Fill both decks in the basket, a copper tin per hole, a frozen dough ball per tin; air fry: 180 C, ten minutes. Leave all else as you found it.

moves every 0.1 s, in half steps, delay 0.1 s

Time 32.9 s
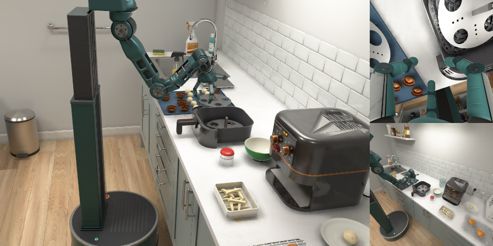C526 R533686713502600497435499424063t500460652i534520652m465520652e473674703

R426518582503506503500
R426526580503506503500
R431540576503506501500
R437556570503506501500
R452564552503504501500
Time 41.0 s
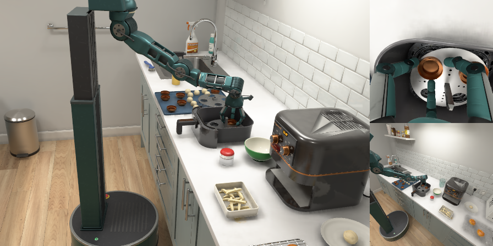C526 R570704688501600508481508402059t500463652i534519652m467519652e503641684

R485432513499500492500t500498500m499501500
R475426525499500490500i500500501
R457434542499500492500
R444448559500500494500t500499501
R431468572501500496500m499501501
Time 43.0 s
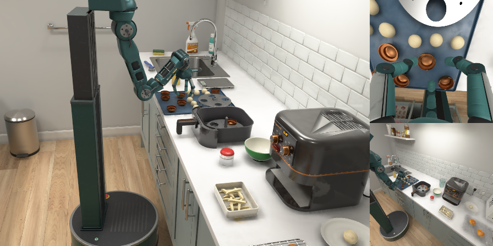C526 R507698755504600502480503402063t500460653i534520653m465520653e453681714

R492542509494500508500
R498520501
hold
R500498500
hold
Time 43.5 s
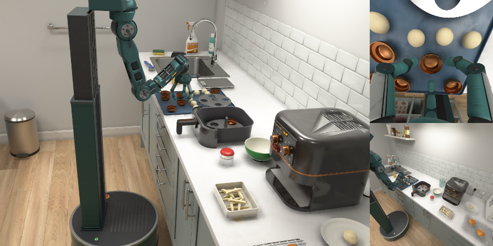C526 R506704756500600500480500402063t500460653i534520653m465520653e451681714

hold
R500512500
R500526500
R497532499
R500528500
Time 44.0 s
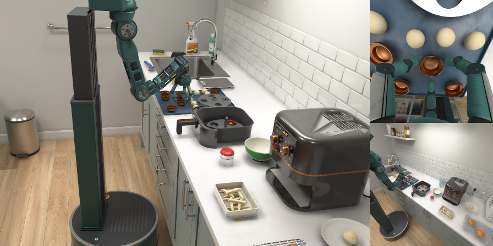C526 R506708756500600500480500402063t500460653i534520653m465520653e450682714

R500518500
hold
hold
hold
Rt500506500i495497500m505497500
hold
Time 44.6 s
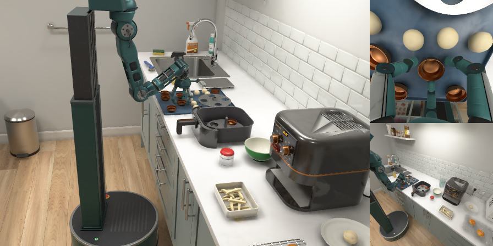C526 R506711756500600500480500402061t500461653i534520653m466520653e449682713

Rt500506500m505497500
Rt500504499i496497499m505497499
Rt500509497i489494496m511494496
Rt500513496i484491494m516491494
R500498500t500510496i487493495m513492495
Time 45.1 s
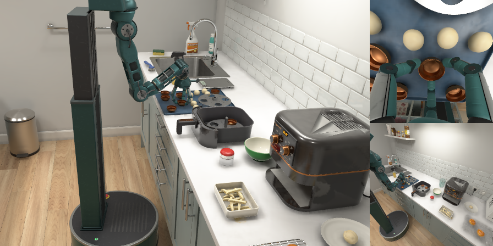C526 R506711756500600500480500402050t500467652i529517652m471517652e449682713

Rt500509497i489494496m511493496
Rt500507498i490494497m510494497
Rt500508498
R500486500i489494496m512493496
R501460497502500499500
R506436485503504497500
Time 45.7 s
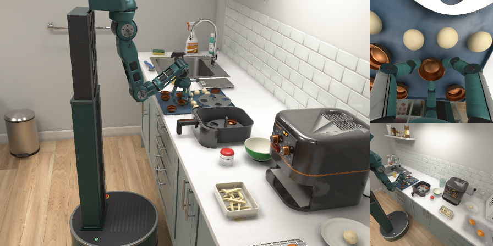C526 R506708756501600500480500402050t500467652i529517652m471517652e450682714

R516420465503512495500i490494497m511494497
R528420444503518495500
R536436427503524497500
R543452414502530499500
R545466409502532499500
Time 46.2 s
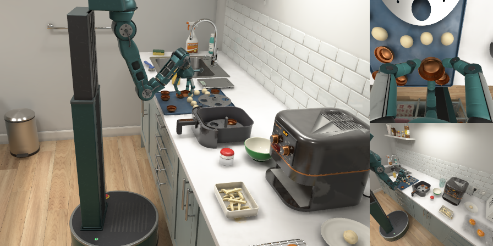C526 R512690743505600503465505406050t500467652i529517652m471517652e459679712

R548476406500532500500t500507498i491495497m510494497
R548484406498532501500
R548488404498534501500m509495497
R548492404499534503500
R550496403499532503500
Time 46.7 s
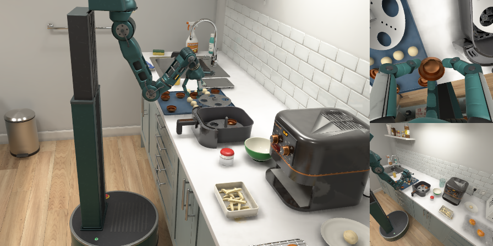C526 R525684717505600502439505421050t500467652i529517652m471517652e468676703

R550498403499532503500
R550500403499534503500
R550500403498534501500
R550500403498534501500
R548500404499532503500
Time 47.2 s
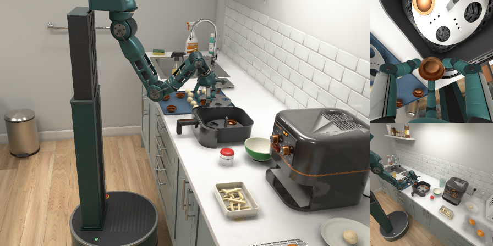C526 R538684691503600501418503443050t500467652i529517652m471517652e476671692

R548506404499532503500
R548516404498532501500
R544534411498530501500
R540556423498528501500
R528566446498520501500
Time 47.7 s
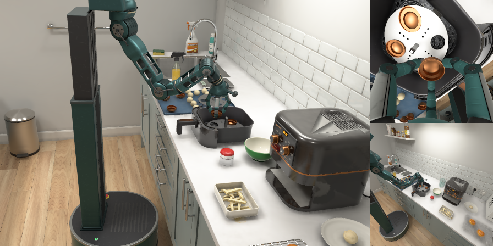C526 R550689666500600501405500469050t500467652i529517652m471517652e481665683

R516564471497510499500
R506546492
R500522500
R499506503500500500500
hold
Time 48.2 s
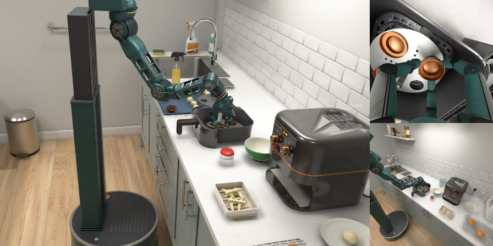C526 R553701661500600500403500476050t500467652i529517652m471517652e479666683

R500500500
R500506500
R500516500
R501524502
R501524502
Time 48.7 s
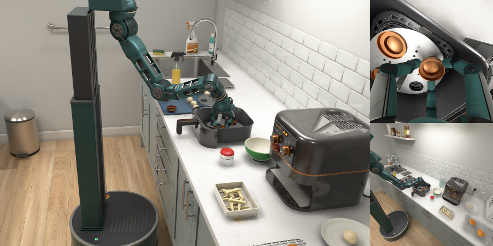C526 R553703661500600500403500476050t500467652i529517652m471517652e479667683

R500518500
R500508500
Rm511494496
Rt500508498i490494497
hold
Rt500504499i495497499m506497499
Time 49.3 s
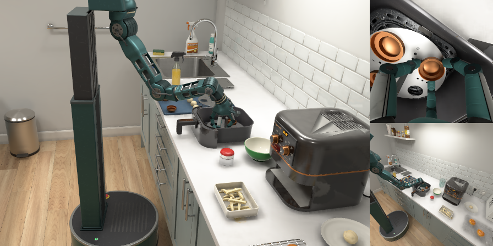C526 R553706661500600500403500476050t500467652i529517652m471517652e478667683

Rt500499500i499500500m500500501
Ri501500500m499501500
Rt500498500i501501500m498501500
Rt500498500i502501500m497501500
Rt500497500i502501500m497502500
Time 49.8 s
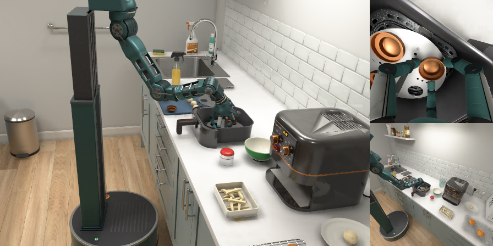C526 R553706661500600500403500476054t500465652i531518652m470517652e478667683

Rt500495500i503502499m495503500
Rt500495500i502501499
Rm496502500
Rt500497500m497502500
hold
Rm498501501
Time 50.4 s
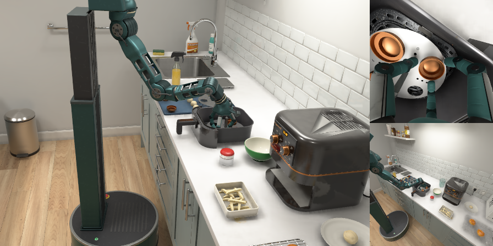C526 R553706661500600500403500476063t500460652i534519652m465520652e478667683

R500488500499500498500i500500501
R499462503499500496500t500504500i495497500m505497500
R491434511498496494500t500510498i489493497m512493497
R480416530497490491500t500513497i484491495m517490495
R467422551497482491500t500497501i505503501m497502501
R455442572497476492500
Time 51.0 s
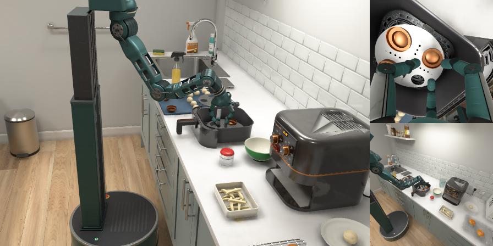C526 R550692665506600498404505471039t500470650i522513649m476514649e477668685

R446464586499472496500
R442484591500468500500
R443496593501468502500
R443500595501468502500
R441500596501468502500
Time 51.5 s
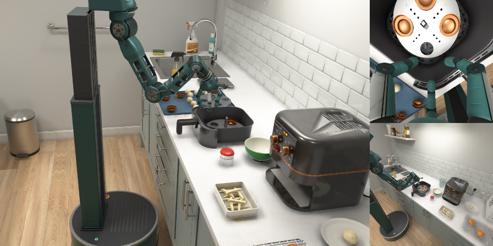C526 R536685688509600499415507447062t500461652i534520652m466520653e469675694

R439502594501466502500
R438504593501466502500
R440506592501468502500
R438510591501468502500
R434514587501468504500
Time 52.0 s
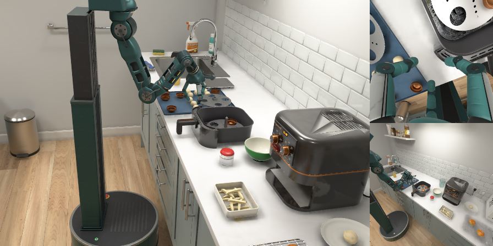C526 R520686712509600501435506424062t500461653i534520652m466520653e459680703

R432522580501470504500
R428530575499472504500
R426542563500474506500
R425554546499478509500
R433560527499484509500
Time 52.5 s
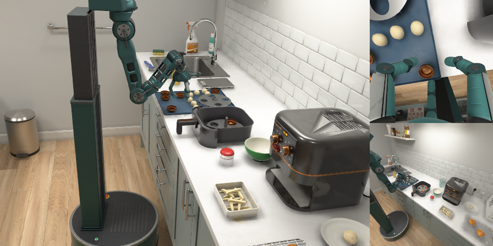C526 R501694732504600501456503410062t500461653i534520652m466520653e442683707

R449554506498492507500
R470538498
R488518496
hold
hold
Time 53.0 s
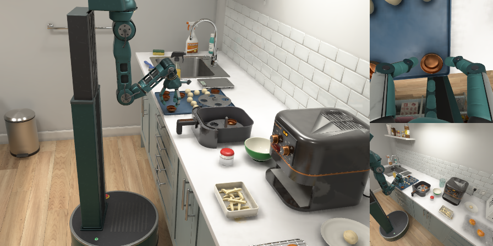C526 R492704733501600500461500408062t500461653i534520652m466520653e431684705

R501500502
hold
hold
R499512498
R499524498
